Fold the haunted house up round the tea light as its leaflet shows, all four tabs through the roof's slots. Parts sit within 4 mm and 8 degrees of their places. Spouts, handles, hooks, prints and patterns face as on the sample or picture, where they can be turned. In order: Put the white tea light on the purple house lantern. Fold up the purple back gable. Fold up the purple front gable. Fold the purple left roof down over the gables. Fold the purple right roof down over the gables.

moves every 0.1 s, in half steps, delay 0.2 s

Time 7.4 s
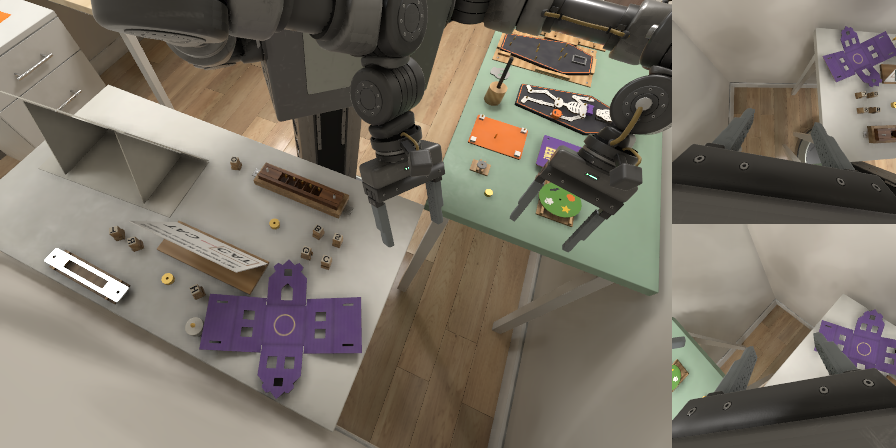C562 R531619310524581446409500459080e463533329 L584625310465585460424500565080e648587370

B500500422
L498500499 B500500421
B500500423
B500500428
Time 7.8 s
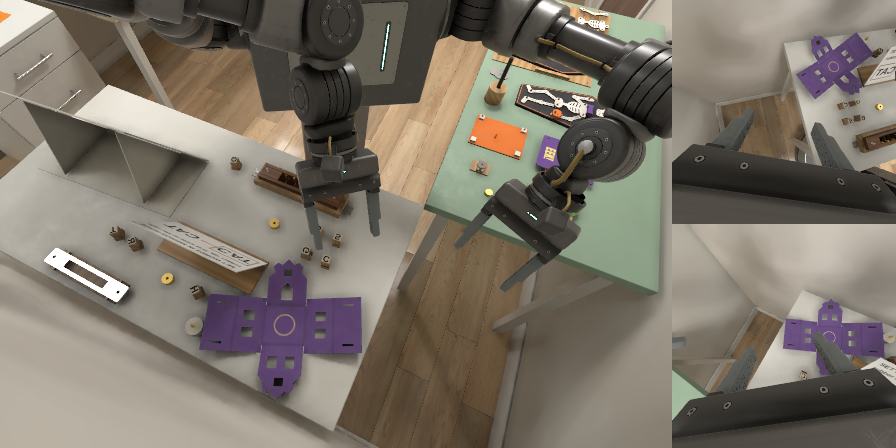C562 R503619308512581442402500480080e441533341 L555624296457585468441500580080e630587340

B500500435
B500500444
L504500500 B500500455
B500500468
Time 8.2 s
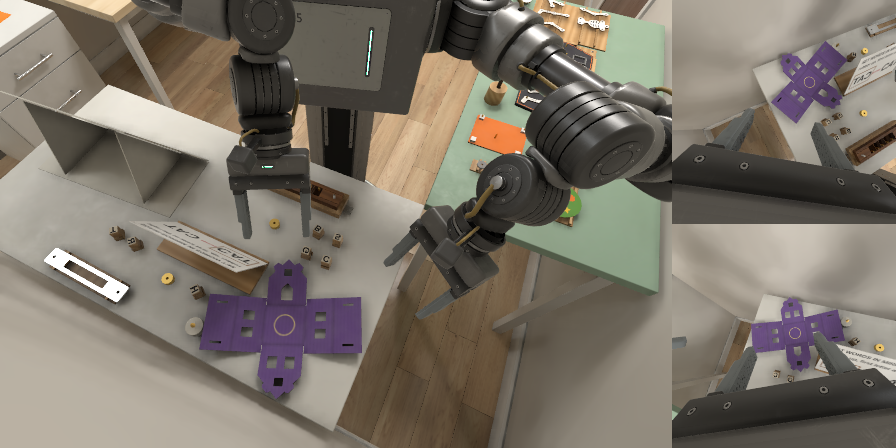C562 R478619311500581441400500500080e424533356 L525624289452585478458500591080e610587318

R504500500 L504500500 B500500480
hold
R504498500 L504500500
L504500500
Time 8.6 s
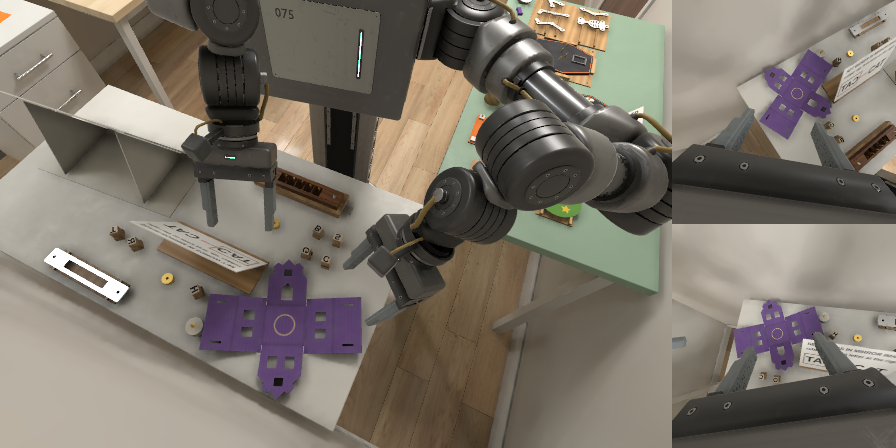C562 R468619314495581441400500509080e419533361 L513624288450585482466500594080e602587312

hold
hold
hold
R502508504500500500472 L482508500500502500480e492496496
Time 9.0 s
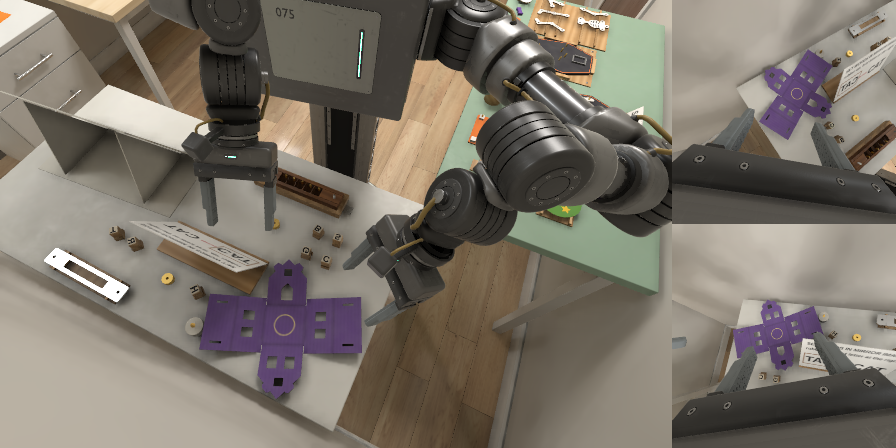C562 R468619314495581441400500509080e420533361 L514624288450585482466500594080e603587312

R504518506500502500500e518494500 L462516499500504500500e476486492
R504528508500504500500e532490501 L436526499500506500500e460478485
R504534510498504500500e534498493 L418534498500510500500e446470483
R506544514498506500500e536514481 L408540498500512500500e434472481
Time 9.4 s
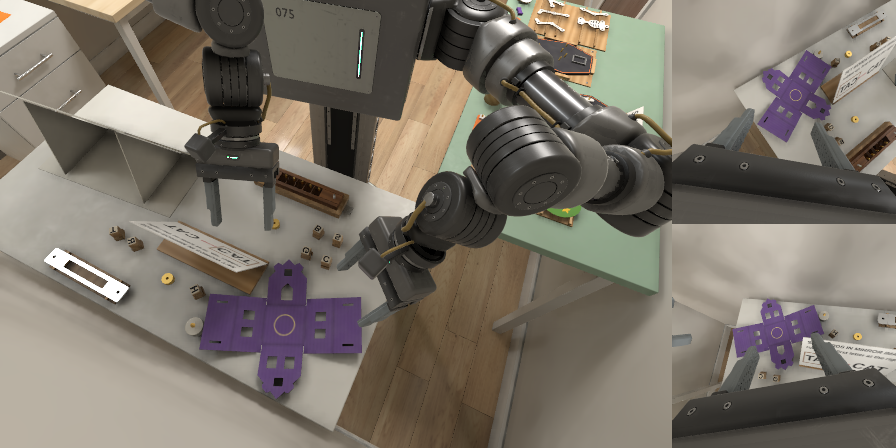C562 R469621315494581441400500510059e423532361 L509627288450585483468500595080e598584310

R506552518500506500500e540524475 L404540496498514500500e424490481
R508556518500506500500 L402542496498516502500e416508480
R510558518498508500500 L402546498500518502500e412522482
R510558518498508500500 L402546498500520500500e406524486
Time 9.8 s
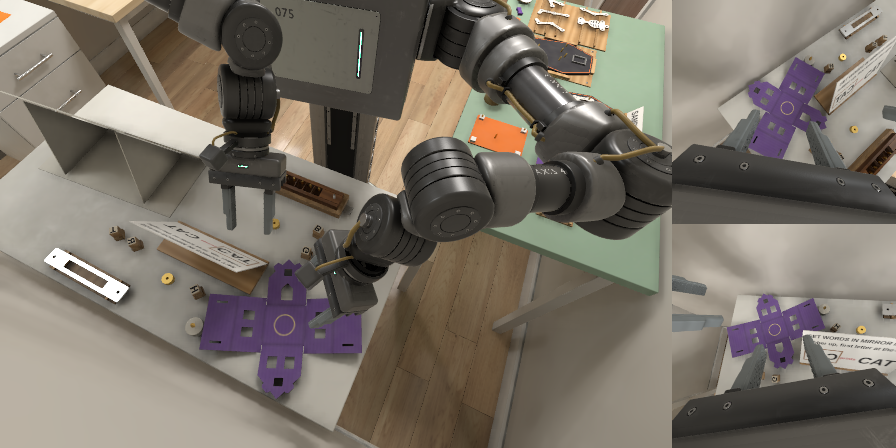C562 R470631318492580441401500514052e431536357 L490635287449585487477500597060e583582306

R510558520498508500500 L402544500500522500500e404528490
R508558520498506500500 L402546502498522500500e404524496
R508560518500506500500 L402548504498522500500
R508558518500506500500 L406548506500522500500
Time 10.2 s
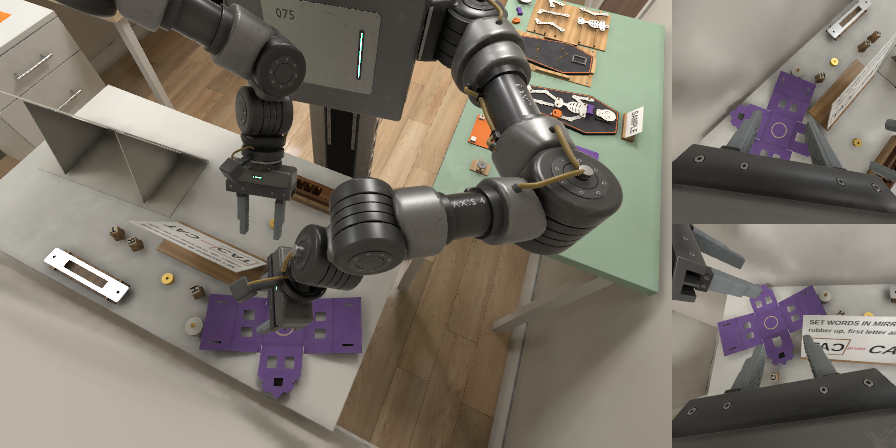C562 R472643322488580440402500519052e443544351 L469644287448585496491500600060e563587304

R510552518498508500500 L406548508500524500500
R508546516 L410546510500522498500
R506538512500504500500 L416542512500520498500
R504528510500504500500 L434534513498516500500
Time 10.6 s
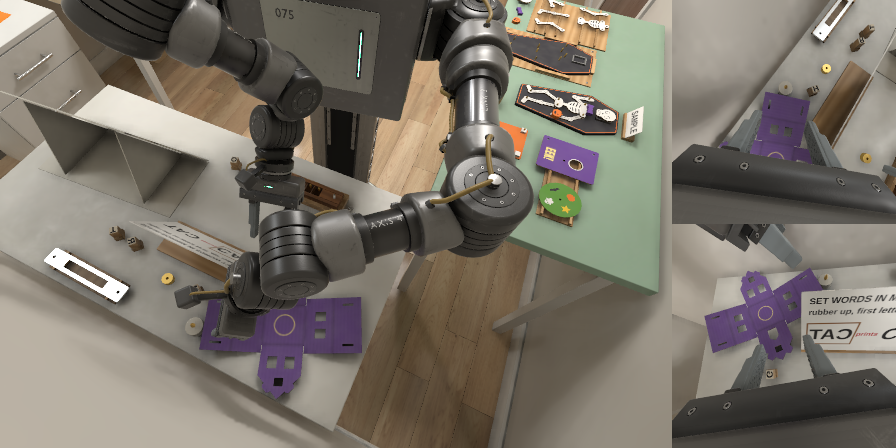C562 R474655326486579440403500524052e453554347 L450655288448585504508500600060e540590307

R502520508 L454524509498512500500
R504512504 L478512504
hold
hold
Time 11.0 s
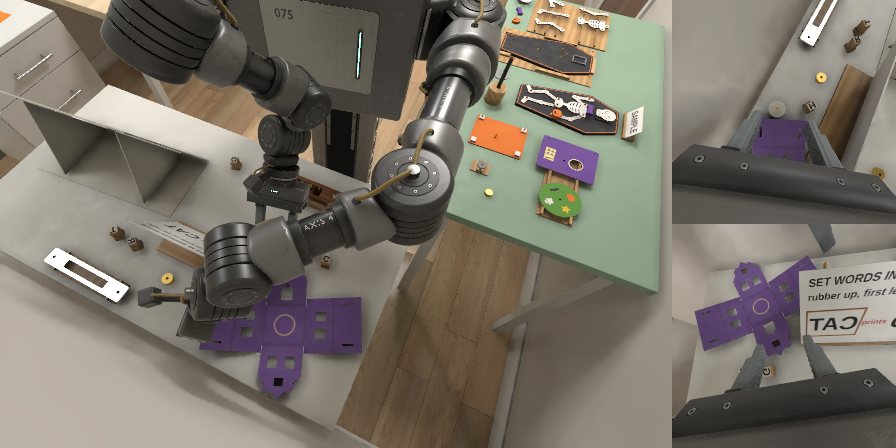C562 R474661327484579441403500526052e457558346 L437661290450586510519500598060e527592312

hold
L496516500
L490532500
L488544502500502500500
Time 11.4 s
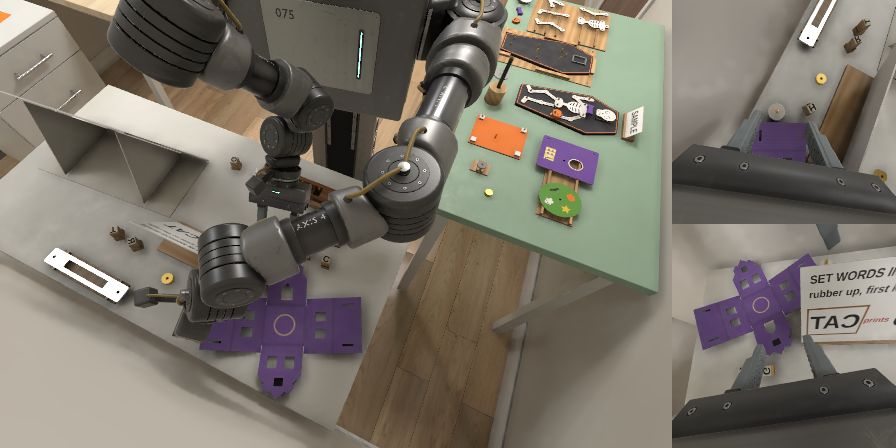C562 R475661327484579441403500526052e457558346 L437662290450586509519500598060e526593312

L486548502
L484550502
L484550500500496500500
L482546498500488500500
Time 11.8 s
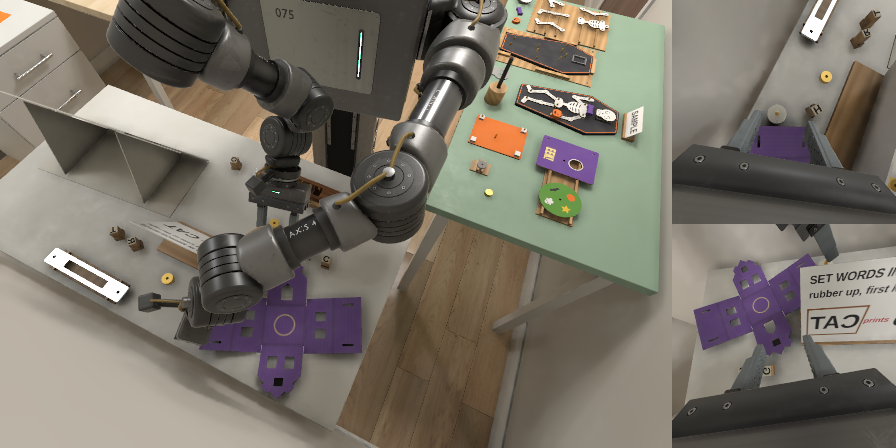C562 R474661327484579441403500526052e457558346 L434671290450586510519500598060e521599315

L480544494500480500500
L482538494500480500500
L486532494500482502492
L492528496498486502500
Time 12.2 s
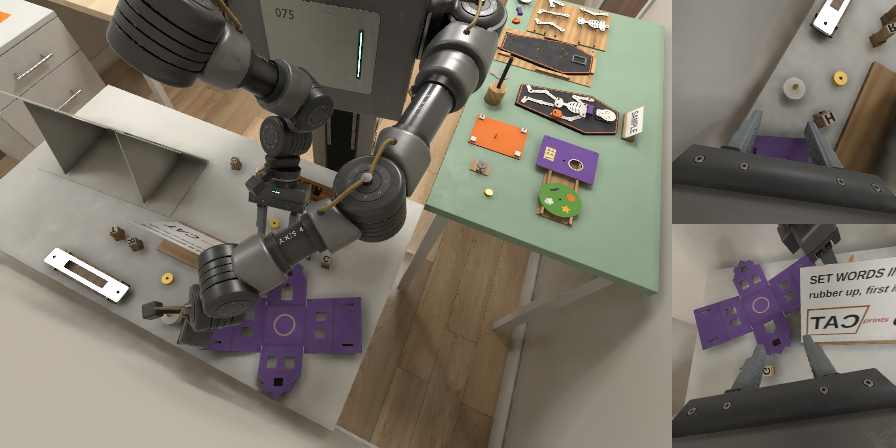C562 R474661327484579441403500526052e457558346 L430681290449586505510500600060e517606318

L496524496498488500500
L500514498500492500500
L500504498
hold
